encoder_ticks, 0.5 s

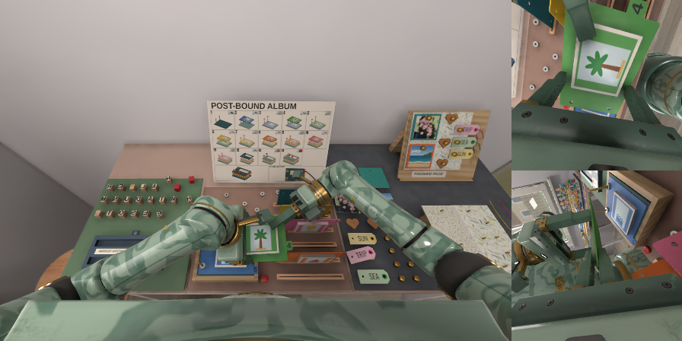R joints 25 27 -43 86 137 -101 28, 310 -49 950, -47 81 -34, 17 -29 -94, 9. L joints 17 22 -58 126 61 -114 15, 280 21 932, 17 -30 -94, -99 -3 -17, 94. Torso joints 445. Base. Head 0 54. Camera 107 0 1472, 58 0 -81, 0 -100 0
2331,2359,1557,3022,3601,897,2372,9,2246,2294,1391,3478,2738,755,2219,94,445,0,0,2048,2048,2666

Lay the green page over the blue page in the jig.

2331,2360,1557,3023,3602,897,2372,0,2244,2295,1389,3480,2728,760,2216,60,445,0,0,2048,2050,2666
